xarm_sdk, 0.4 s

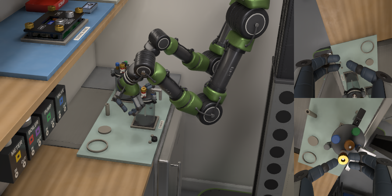R 487 134 211, 0 0 -100, -87 -50 0, 21, tips 0 -19 129, 12 19 131, -12 19 131. L 487 400 246, 0 0 -100, 95 -33 1, 13, tips 0 16 129, 12 -15 131, -12 -15 130. Base. Camera 124 1795 1117, 18 -85 -49, -98 -21 0
right.set_servo_cartesian([486.6, 134.2, 210.9, 179.8, 0.0, -60.0])
right.set_gripper_position(139)
right.move_thumb(0.0, -19.0, 129.4)
right.move_index(11.5, 18.8, 130.8)
right.move_middle(-11.5, 18.8, 131.0)
left.set_servo_cartesian([487.0, 399.6, 246.4, 179.7, 0.1, 70.9])
left.set_gripper_position(90)
left.move_thumb(0.0, 15.7, 129.3)
left.move_index(11.5, -14.9, 130.5)
left.move_middle(-11.5, -14.6, 130.5)
base.move(0.0, 0.0, 0.0)

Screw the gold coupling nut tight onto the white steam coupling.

right.set_servo_cartesian([485.7, 133.9, 207.2, 179.8, 0.1, -60.0])
right.set_gripper_position(66)
right.move_thumb(0.0, -14.0, 129.4)
right.move_index(11.5, 13.8, 130.8)
right.move_middle(-11.5, 12.8, 131.0)
left.set_servo_cartesian([486.9, 399.5, 246.4, 179.7, 0.1, 70.9])
left.set_gripper_position(92)
left.move_thumb(0.0, 15.5, 128.9)
left.move_index(11.5, -14.6, 130.4)
left.move_middle(-11.5, -14.2, 130.4)
